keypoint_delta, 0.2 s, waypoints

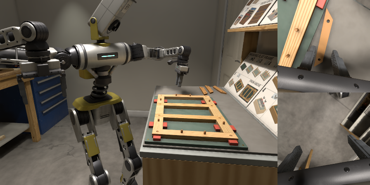R -320 187 598, 0 100 0, 80 0 60, 110. L 246 293 1143, -14 99 -1, -7 0 100, 38. Base. Camera 1234, -1 29 96, 100 2 0

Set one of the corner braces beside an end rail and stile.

R500501499 L501500499500501500500501500 B500500500
